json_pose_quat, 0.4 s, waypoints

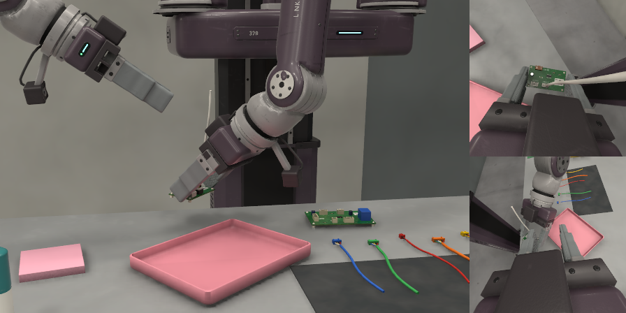R 304 -265 209, -1 81 -58, 100 1 0, 42. L 231 -209 65, -46 -56 -69, -75 66 -2, 69. Camera 995 -304 285, -95 20 -22, 20 98 0
{"right": {"position": [0.304, -0.265, 0.209], "rotation": [0.325, -0.628, -0.630, -0.322], "gripper": 0.042}, "left": {"position": [0.231, -0.209, 0.065], "rotation": [0.355, 0.378, -0.838, 0.172], "gripper": 0.069}}

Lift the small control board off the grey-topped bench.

{"right": {"position": [0.303, -0.224, 0.184], "rotation": [0.324, -0.628, -0.630, -0.322], "gripper": 0.024}, "left": {"position": [0.258, -0.185, 0.090], "rotation": [0.352, 0.515, -0.739, 0.256], "gripper": 0.059}}
